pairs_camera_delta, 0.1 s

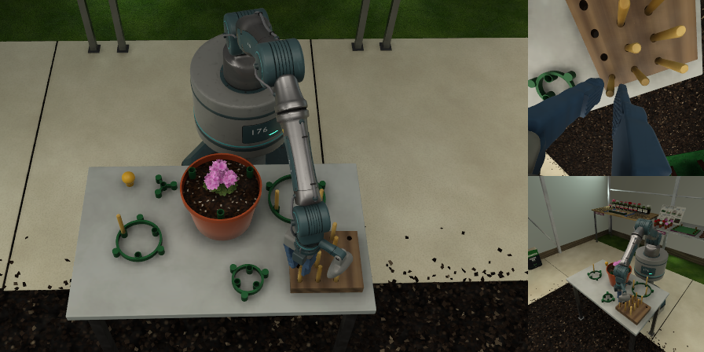R 106 243 1723, -2 58 82, 81 48 -33, 19. Base. Camera 1657, 2 -58 -82

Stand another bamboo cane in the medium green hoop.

position x=-1 y=+12 z=+18 rotation rx=-0.1 ry=+0.0 rz=-0.1 | base forward=+0 left=+0 turn_left=+0.0
